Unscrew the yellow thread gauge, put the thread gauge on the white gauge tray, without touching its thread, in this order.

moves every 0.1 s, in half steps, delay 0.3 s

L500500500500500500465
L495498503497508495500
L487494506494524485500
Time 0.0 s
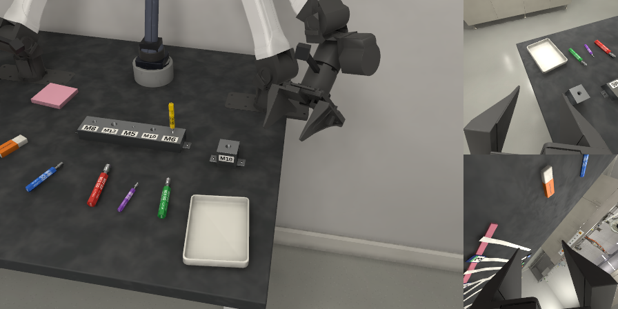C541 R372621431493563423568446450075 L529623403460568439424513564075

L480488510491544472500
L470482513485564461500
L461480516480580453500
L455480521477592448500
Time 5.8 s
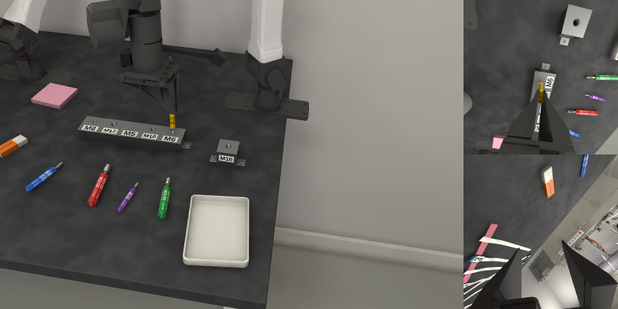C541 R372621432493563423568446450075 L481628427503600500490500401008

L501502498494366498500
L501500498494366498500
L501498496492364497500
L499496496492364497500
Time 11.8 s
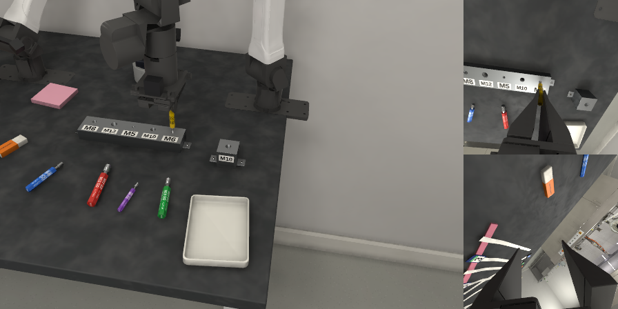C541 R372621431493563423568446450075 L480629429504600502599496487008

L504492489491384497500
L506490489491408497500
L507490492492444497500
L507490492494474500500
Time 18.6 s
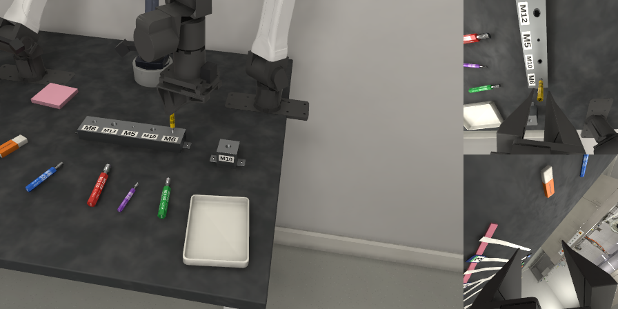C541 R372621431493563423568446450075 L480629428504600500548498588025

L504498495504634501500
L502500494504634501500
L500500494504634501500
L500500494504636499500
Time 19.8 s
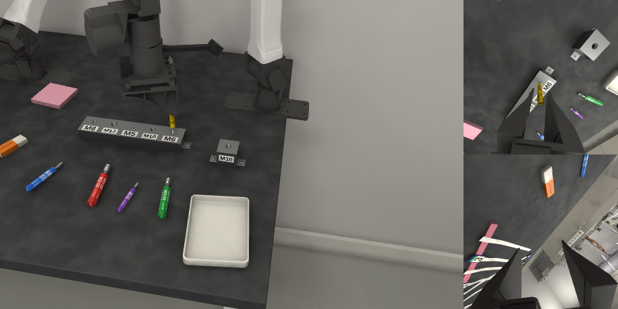C541 R372621431493563423568446450075 L481628428504600500510500400025

L497500501506632500500
L497502501504614501500
L499502504504592501475
L501502504503556499500
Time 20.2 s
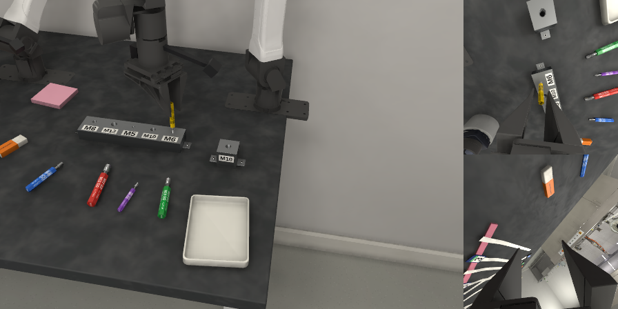C541 R372621431493563423568446450075 L480628427505600500429503429025

L501500504
L504500506503506499500
L505500504502494501500
L504500506500462500500
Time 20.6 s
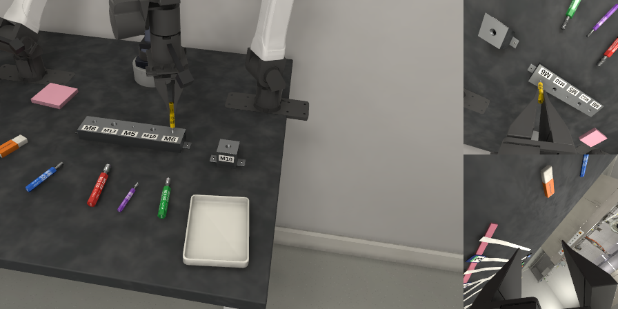C541 R372621431493563423568446450075 L480628426504600499401504483008

L507498504498422499500
L509498505498388499500
L508498507496372499500
L506498508496364499500
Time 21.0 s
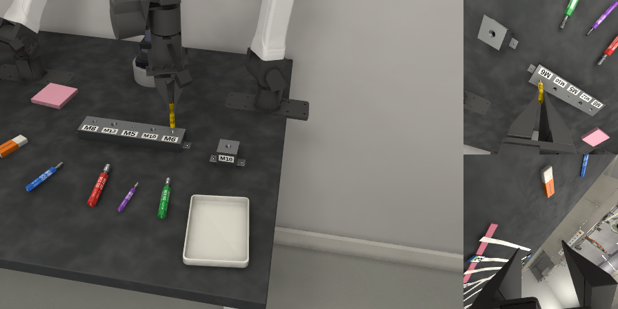C541 R372621432493563423568446450075 L479628427503600499402503479008

L506500508498364499500
L504500508498364499500
L502500507496364499500
L502502507496362499500
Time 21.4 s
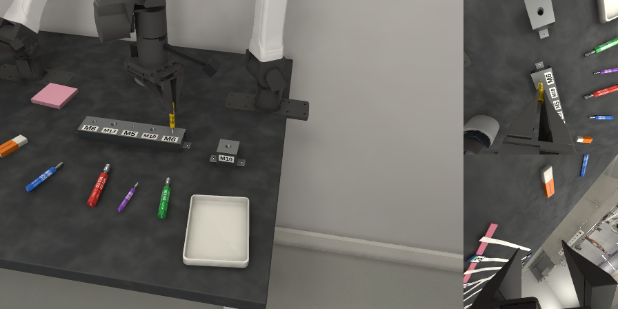C541 R372621431493563423568446450075 L480628427504600499437501423008

L500502506496362501500
L500502506496364499500
L500500506496364499500
L499500504496362499500
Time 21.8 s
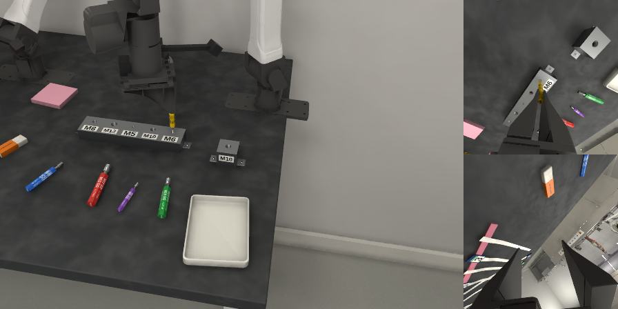C541 R372621431493563423568446450075 L480628428504600499531498405008

L499498502496362501500
L500496500494366500500
L500494500494366498500
L499492497494364500500
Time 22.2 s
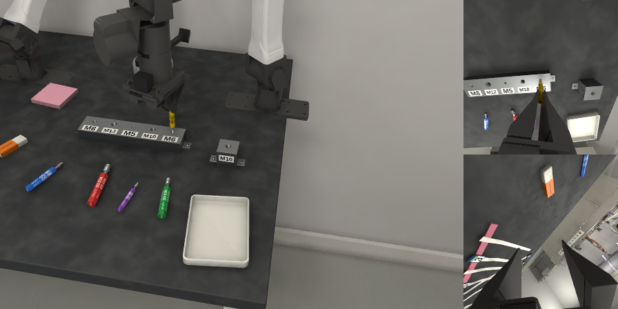C541 R372621431493563423568446450075 L480628428504600500594496466008

L499490496492366499500
L501490496492384499500
L502490494493406502500
L502490494493444502500
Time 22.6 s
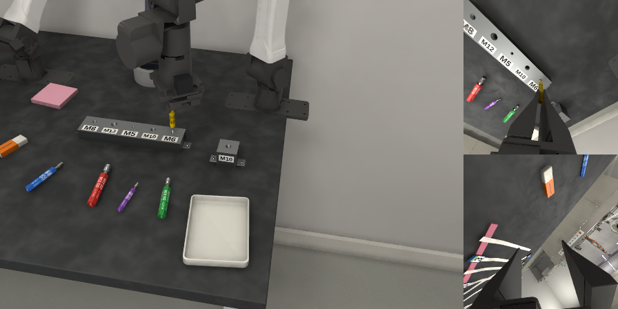C541 R372621431493563423568446450075 L479628429505600501586495551008

L503488497
hold
hold
L503492497497500501517
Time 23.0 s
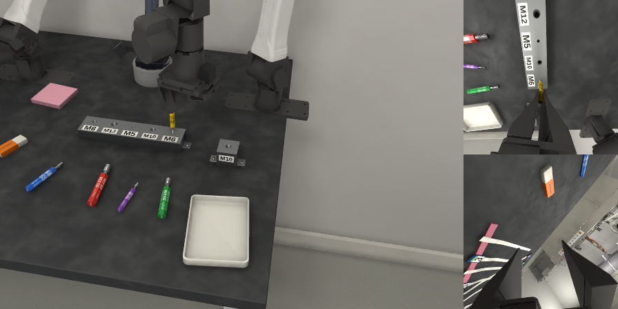C541 R372621431493563423568446450075 L479629429504600501540497592008

L503496497
L503498497496502501500
L503500499496512501500
L504500499500544500500
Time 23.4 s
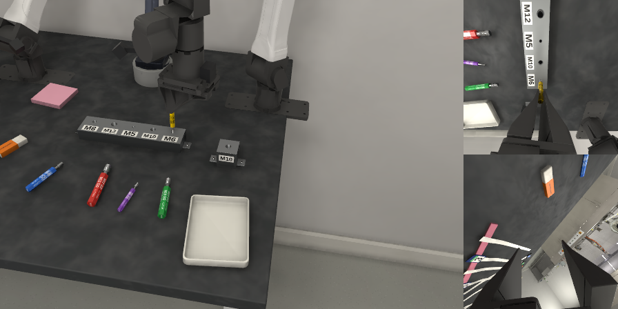C541 R372621431493563423568446450075 L479629428505600502538497593008

L504498501502582501500
L504498501504610499500
L503498497504624499500
L504500495504632499500
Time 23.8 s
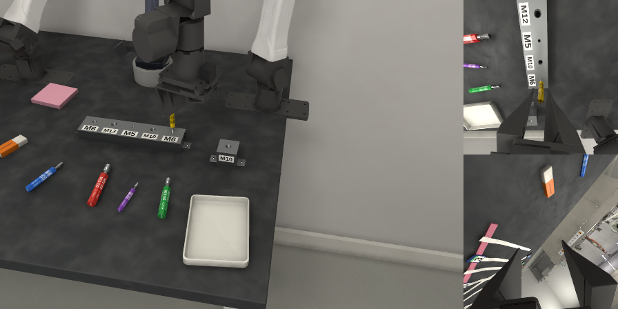C541 R372621431493563423568446450075 L479629428504600500548498588025

L504500495504634501500
L503498497504636501500
L502498494504636499500
L500498494504634499500
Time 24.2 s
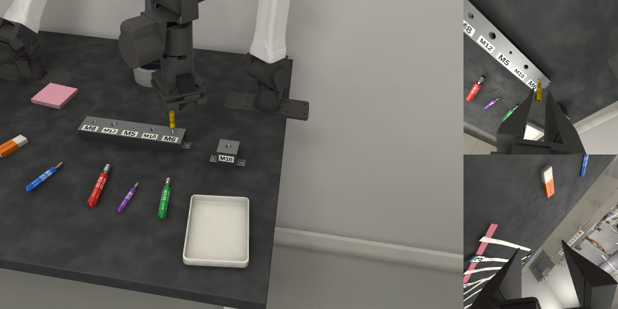C541 R372621431493563423568446450075 L480628429504600501592496540025

L497500495506634500500
L499500496506634500500
L497500495504634499500
L497500495506636502500
